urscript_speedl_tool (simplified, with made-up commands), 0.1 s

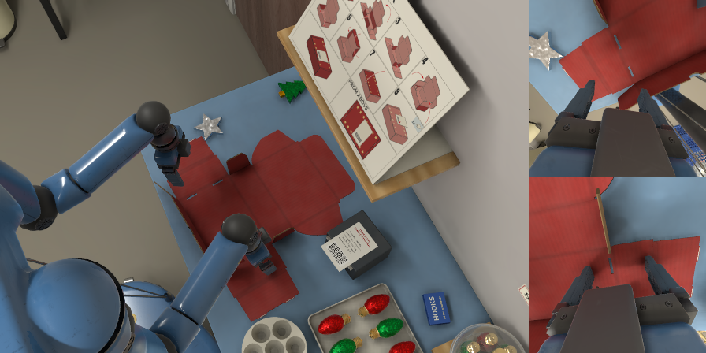R -64 1462 477, 15 98 9, 53 0 -85, 94. L -259 1377 679, 11 99 -5, -12 -3 -99, 80. Base. Camera 1479, -3 90 43, 100 3 0

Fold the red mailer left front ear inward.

right: speedl(in_tool([0.000, 0.000, 0.000, 0.00, 0.00, 0.00]), a=5)
right: rq_move(0)
left: speedl(in_tool([-0.088, 0.014, -0.003, -0.10, -0.02, 0.12]), a=5)
left: rq_move(39)
set_base([0.000, 0.000, 0.00])
